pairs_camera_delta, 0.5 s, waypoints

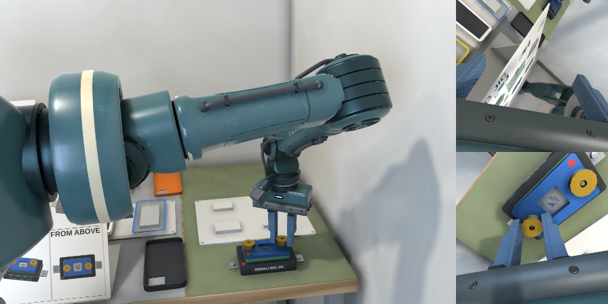R 112 178 972, 4 93 37, -91 -12 40, 25. L -472 -87 875, 76 59 28, 41 -10 -91, 110. Base. Camera 1435, -4 -93 -37

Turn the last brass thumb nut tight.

R: position x=+1 y=+0 z=+0 rotation rx=+2.6 ry=+58.6 rz=+23.4 grip=-25
